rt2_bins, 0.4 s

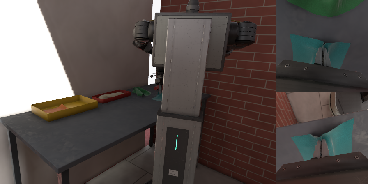R 480 16 44, 2 4 -100, -94 35 0, 2. L 555 219 44, -1 -4 -100, 93 -36 0, 2. Base. Camera -1043 -47 448, 93 27 -25, 29 -96 4

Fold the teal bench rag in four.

0 129 127 171 129 129 126 255 129 128 172 128 128 128 255 128 128 128
